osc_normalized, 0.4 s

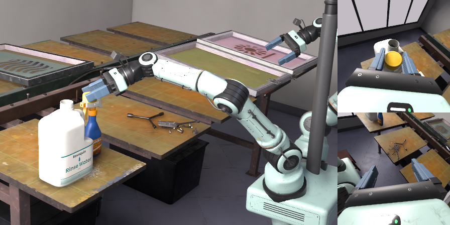R 215 -246 344, 58 60 -55, 81 -48 34, 94. L 516 563 291, 53 73 -42, 81 -59 0, 47. Camera -521 1710 868, 49 -78 -37, -82 -56 8

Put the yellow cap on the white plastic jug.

[0.000, 0.000, 0.000, 0.000, 0.000, 0.000, -1.00, 0.002, 0.004, 0.010, 0.000, 0.000, 0.000, 0.22]
